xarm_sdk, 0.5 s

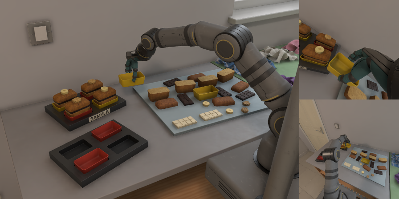R 635 223 135, 2 17 -99, 100 -9 1, 52, tips 13 6 104, 18 71 105, 3 72 106. Base. Camera -397 692 693, 76 -41 -51, -47 -88 1
arm.set_servo_cartesian([634.6, 222.5, 135.0, 179.6, -9.8, 84.7])
arm.set_gripper_position(553)
arm.move_thumb(12.8, 6.4, 104.4)
arm.move_index(17.9, 71.3, 105.4)
arm.move_middle(3.4, 71.5, 105.6)
base.move(0.0, 0.0, 0.0)

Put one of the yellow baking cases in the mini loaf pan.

arm.set_servo_cartesian([551.2, 342.7, 135.6, 179.9, -9.7, 94.9])
arm.set_gripper_position(395)
arm.move_thumb(12.9, 11.5, 104.4)
arm.move_index(17.8, 67.6, 105.4)
arm.move_middle(3.4, 69.4, 105.4)
base.move(0.0, 0.1, 0.0)
